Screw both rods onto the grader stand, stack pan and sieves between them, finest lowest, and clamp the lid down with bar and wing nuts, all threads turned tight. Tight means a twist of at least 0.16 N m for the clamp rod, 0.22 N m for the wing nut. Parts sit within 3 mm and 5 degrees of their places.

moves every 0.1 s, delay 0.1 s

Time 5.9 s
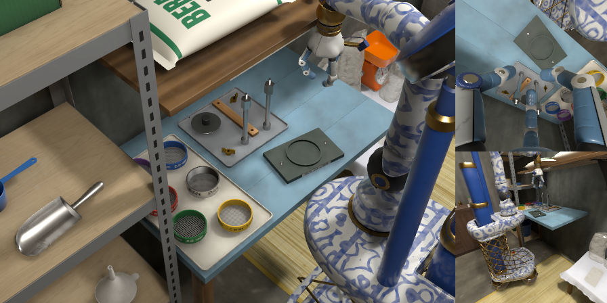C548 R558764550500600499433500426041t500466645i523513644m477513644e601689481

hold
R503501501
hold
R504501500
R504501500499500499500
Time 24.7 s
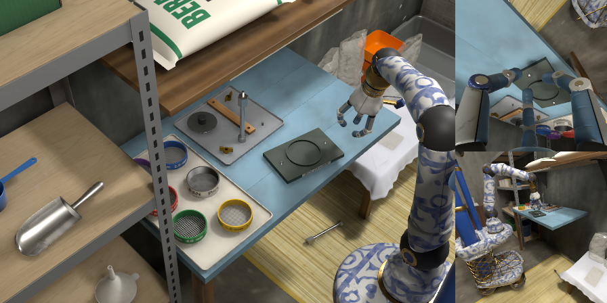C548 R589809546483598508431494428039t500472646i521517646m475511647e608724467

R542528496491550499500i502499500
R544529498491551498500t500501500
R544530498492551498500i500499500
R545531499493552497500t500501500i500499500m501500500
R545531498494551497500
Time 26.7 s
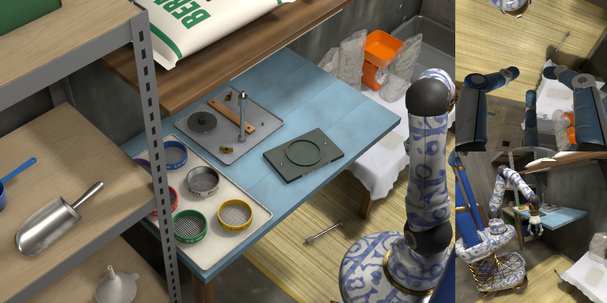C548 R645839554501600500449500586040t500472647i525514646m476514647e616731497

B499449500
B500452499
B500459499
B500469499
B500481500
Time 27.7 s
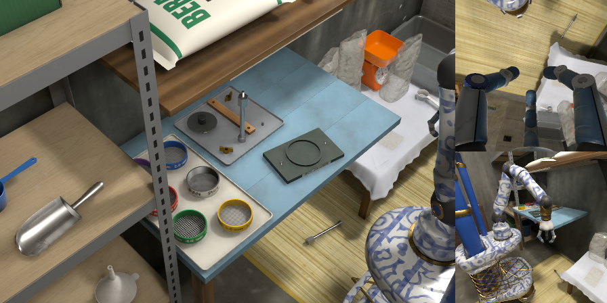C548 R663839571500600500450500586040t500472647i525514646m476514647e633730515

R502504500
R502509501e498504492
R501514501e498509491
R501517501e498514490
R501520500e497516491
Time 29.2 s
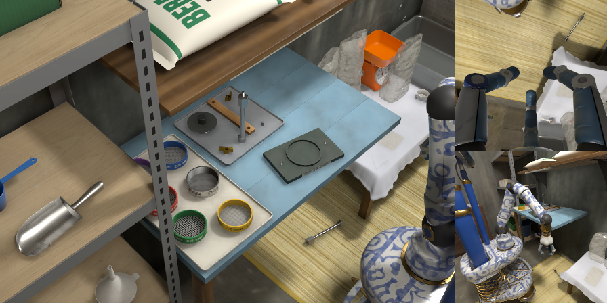C548 R663868571500600500450500586040t500472647i525514646m476514647e633758516

R501523501e498518493
R502522500e498517492
R502521500e498517492
R502521501e498517492
R501523501e497518493
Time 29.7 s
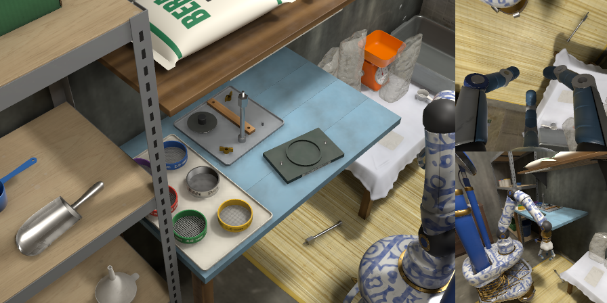C548 R663879571500600500450500586040t500472647i525514646m476514647e633769516

R501523500e497518492
R501523500e498518492
R501523501e498519493
R501523501e498519493
R501522501e498519493
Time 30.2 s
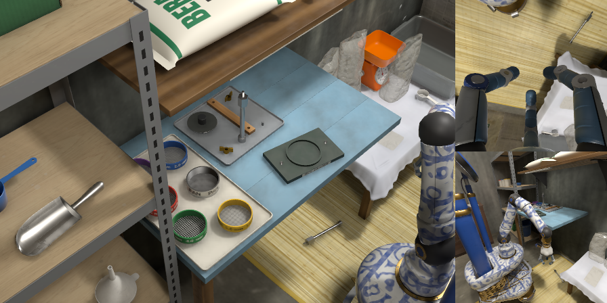C548 R663890571500600500450500586040t500472647i525514646m476514647e633780516

R501523500e498519493
R502524500e498519493
R502523501e498519493
R501523501e498519493
R501523501e498519493
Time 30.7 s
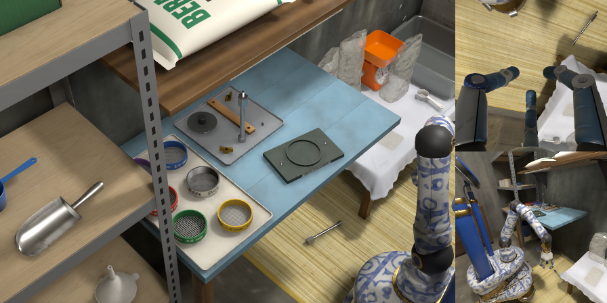C548 R663902571500600500450500586040t500472647i525514646m476514647e633792516

R501522500e498519492
R501518500e498518490
R501515500e499515490
R501511501e499509492
hold
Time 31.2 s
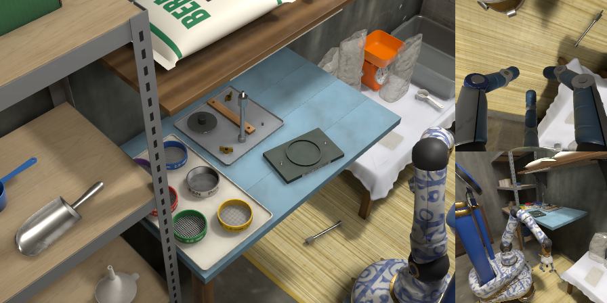C548 R663910571500600500450500586040t500472647i525514646m476514647e633801514

hold
hold
hold
R496515503500499500500
R490529506500497501500
R484543508500495501500
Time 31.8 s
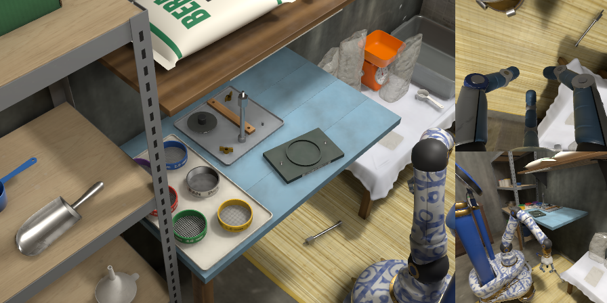C548 R662914572500600500449500586040t500472647i525514646m476514647e632803518

R480551510501494501500
R478556512501494501500
R478557511502493502500
R477558511502492502500
R477557511502491503500
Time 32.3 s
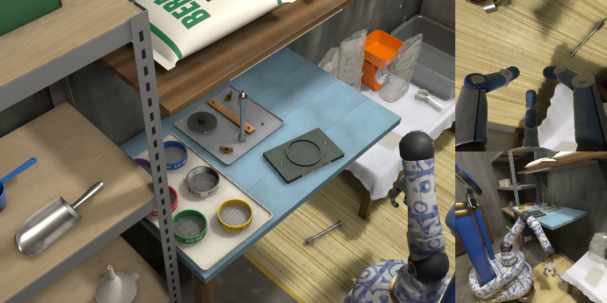C548 R651941577498600501439498579040t500472647i525514646m476514647e630816537

R476556512502492504500e501531530
R476556512503492504500e504534529
R475557513503493504500e507536528
R475555514503494504500e508538526
R473554515502495504500e502541524
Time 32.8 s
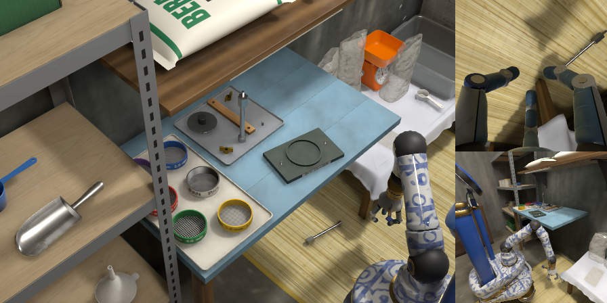C548 R638970584492600502429493570040t500472647i525514646m476514647e634836553

R470550517502497504500e494542520
R465545520501500502500
R459538521500504500500
R451526523500508498500
R445516523499511497500
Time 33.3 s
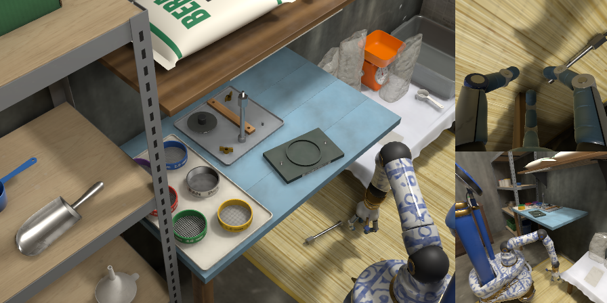C548 R620993593490599502430491571040t500472647i525514646m476514647e619858559

R444507522498512496500
R446503520498513495500
R457503515499511495500
R469507510500508496500
R483517506
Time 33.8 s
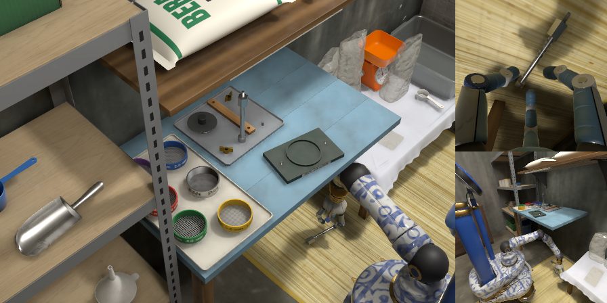C548 R595996603498600499445500584040t500472647i525514646m476514647e595873551

R494526502501502499500
R500525500
R501518499
R501510500
R500504500
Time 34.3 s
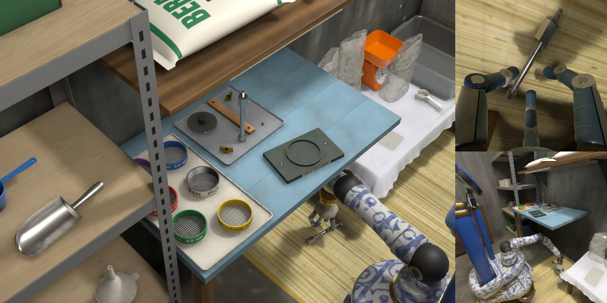C548 R592999604500600500448500585040t500472647i525514646m476514647e595883551

hold
hold
hold
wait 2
R501500499
hold
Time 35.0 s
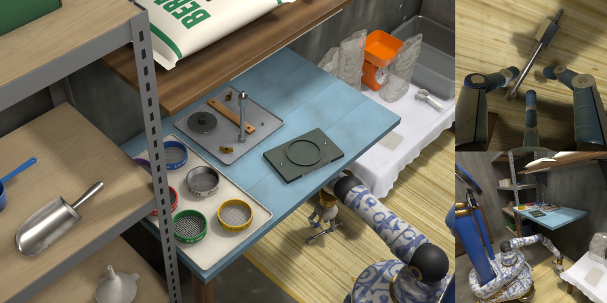C548 R592999604500600500448500585040t500472647i525514646m476514647e595883551

hold
hold
R500502500
R499504499
R499506499
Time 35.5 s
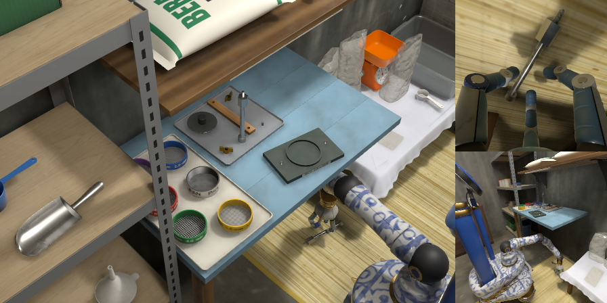C548 R592999603500600500448500585040t500472647i525514646m476514647e595882551

R499507499499499501500
R499507499
R500507499
R500507500
R499506500
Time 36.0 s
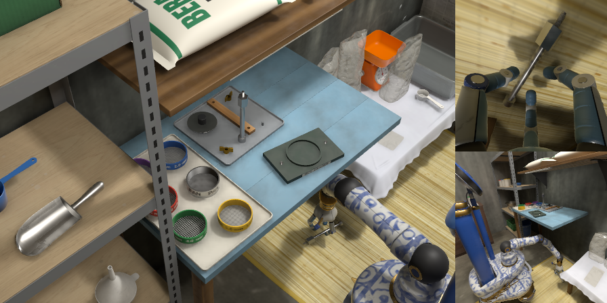C548 R591999603500600499447500585040t500472647i525514646m476514647e596885551

R499506499
R499506499
R500507500500499500500
R500507500
R500507499
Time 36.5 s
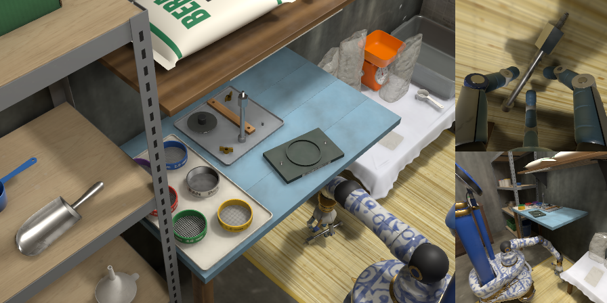C548 R591999603500600499446501584040t500472647i525514646m476514647e596888551

R499506500
R500506500
R500507500
R500507500
R500506500
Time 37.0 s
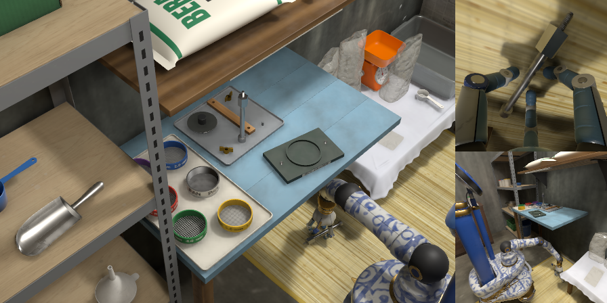C548 R591999603500600499446501584040t500472647i525514646m476514647e597892551

R500505500
R500505499
R500504500
R500501500
hold
hold
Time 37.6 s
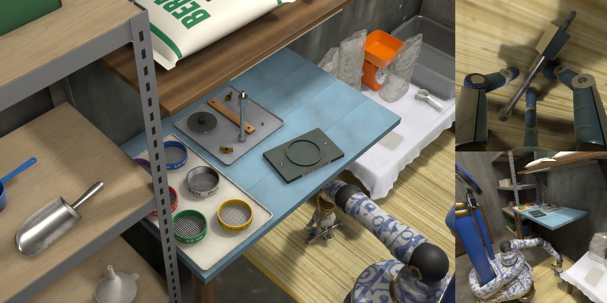C548 R591999603500600499446500584040t500472646i525514646m476514646e597894551

Rm499501500
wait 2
R500499500t500502500i498499500m501499500
Rt500508500i493496500m507496500
R500499500t500512500i490494500m510495500
Rt500512500i490494500m510495500
Rt500504498i495497498m505497498
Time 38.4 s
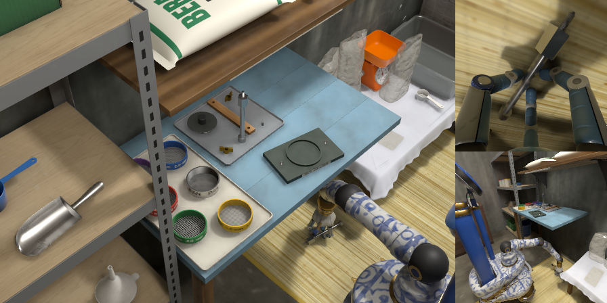C548 R590999603500600499446500584021t500482647i516510647m484510647e597893551

Rt500510494i487492492m513492492
Rt500518489i479487484m521487484
Rt500520488i478486484m521486484
Rt500522488i485487489m515487490
Rt500523487i488488492m510488493
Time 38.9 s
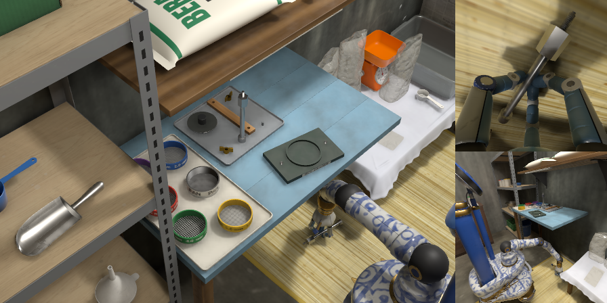C548 R590999603500600499446500584007t500483645i506507641m494507640e597893551

R500496499t500521488i484488488m515488489
R500490499
R500483500
R500478500
R500480500
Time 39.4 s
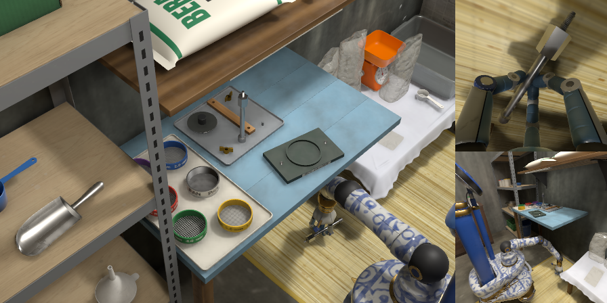C548 R590999603500600500446500584007t500483645i506507642m495507641e596886551

R501485500
R501493500
hold
hold
R500500500
R502499499
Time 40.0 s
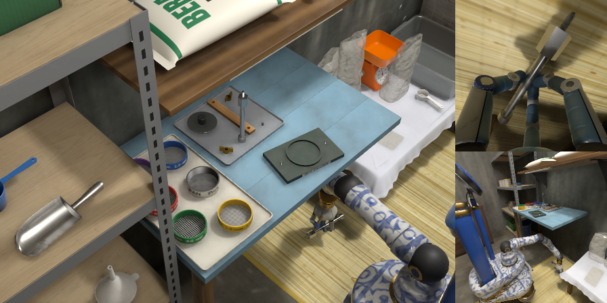C548 R591999603500600499446500584007t500483645i506507642m495507641e595882551

R514496496501498501500
R530491492501495503500
R546486486502493504500
R555482482502491505500
R558477480502491505500
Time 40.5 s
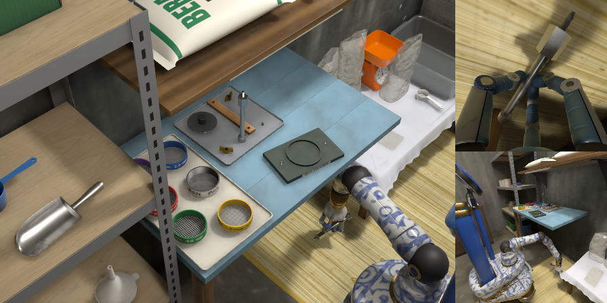C548 R605999598495600502440496580007t500483645i506507642m495507641e609867558

R557471481502492504500
R551464482501494503500t500520489i484487487m515487487e548454499
R545457484500496502500
R538450486498498500500
R532444488
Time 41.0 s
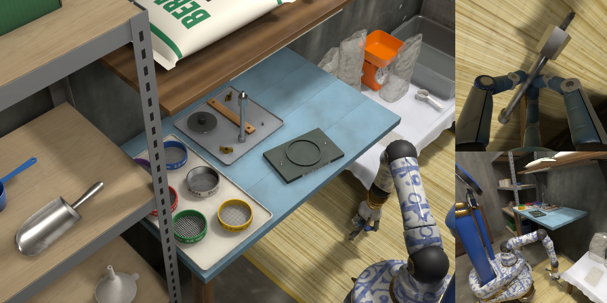C548 R631983589489599505432489573007t500483645i506507642m495507641e636843557

R527442489497501499500
R525440489497502498500
R522440488497503497500
R521440487498503497500
R522439487498504498500
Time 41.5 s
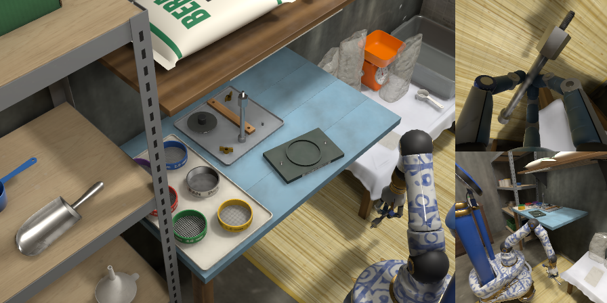C548 R644951582492600502434493574007t500483645i506506642m495507641e634819539

R522440487498504498500e489465457
R522440486498505497500
R522440485498506497500
R523441485498507497500
R523444485498507497500
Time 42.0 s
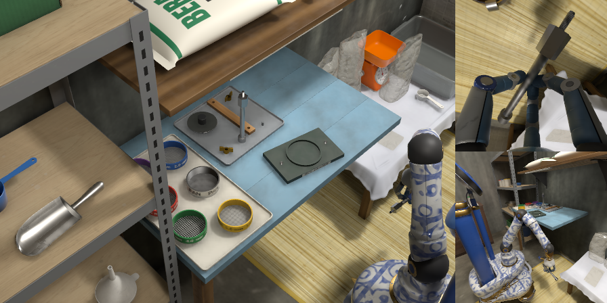C548 R655919574496600502440496580007t500483645i506506642m495507641e634802517

R519454487498506497500
R514467491498505498500
R508483496
R504494500499502499500
hold
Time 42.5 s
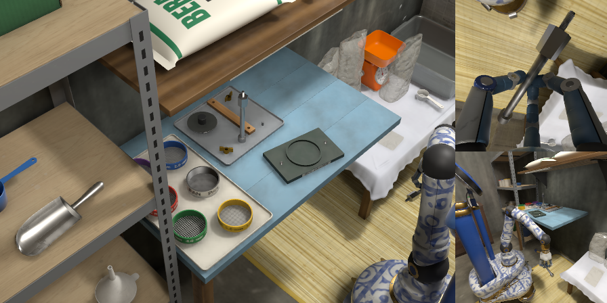C548 R662901569500600500446499584007t500483645i506506642m495507641e637798506

R501501501
hold
R501499501
R501495501e500492494
R501490501e500486494
